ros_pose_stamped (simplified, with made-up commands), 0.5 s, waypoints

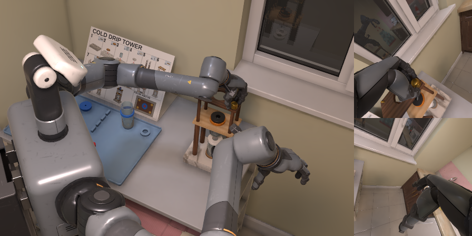R 541 -223 1338, 0 0 -100, 100 0 0, 96, tips 17 -13 122, 29 106 123, 6 107 125, -18 107 121. L 677 210 1162, 0 -1 -100, -96 -29 0, 27, tips 17 -25 124, 25 -68 124, 6 -69 125, -13 -40 67. Base. Camera -14 -780 2315, 30 62 -72, 91 -40 3
right_pose: {position: {x: 0.5414, y: -0.2232, z: 1.3381}, orientation: {x: 0.708, y: 0.707, z: 0.000, w: 0.000}}
right_gripper: {position: 0.0960}
right_thumb: {thumb_x: 0.0168, thumb_y: -0.0127, thumb_z: 0.1219}
right_index: {index_x: 0.0291, index_y: 0.1060, index_z: 0.1235}
right_middle: {middle_x: 0.0056, middle_y: 0.1070, middle_z: 0.1246}
right_ring: {ring_x: -0.0180, ring_y: 0.1068, ring_z: 0.1211}
left_pose: {position: {x: 0.6767, y: 0.2101, z: 1.1616}, orientation: {x: 0.804, y: -0.595, z: 0.002, w: 0.002}}
left_gripper: {position: 0.0274}
left_thumb: {thumb_x: 0.0169, thumb_y: -0.0248, thumb_z: 0.1238}
left_index: {index_x: 0.0255, index_y: -0.0685, index_z: 0.1243}
left_middle: {middle_x: 0.0056, middle_y: -0.0688, middle_z: 0.1246}
left_ring: {ring_x: -0.0131, ring_y: -0.0403, ring_z: 0.0667}
base: {forward: 0.0000, left: 0.0000, turn_left: 0.000}

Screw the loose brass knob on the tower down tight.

right_pose: {position: {x: 0.5421, y: -0.2241, z: 1.3375}, orientation: {x: 0.708, y: 0.707, z: 0.000, w: 0.000}}
left_pose: {position: {x: 0.6777, y: 0.2091, z: 1.1610}, orientation: {x: 0.967, y: -0.257, z: -0.001, w: -0.001}}
left_gripper: {position: 0.0278}
left_thumb: {thumb_x: 0.0169, thumb_y: -0.0246, thumb_z: 0.1239}
left_index: {index_x: 0.0254, index_y: -0.0687, index_z: 0.1247}
left_middle: {middle_x: 0.0056, middle_y: -0.0699, middle_z: 0.1241}
left_ring: {ring_x: -0.0132, ring_y: -0.0400, ring_z: 0.0663}
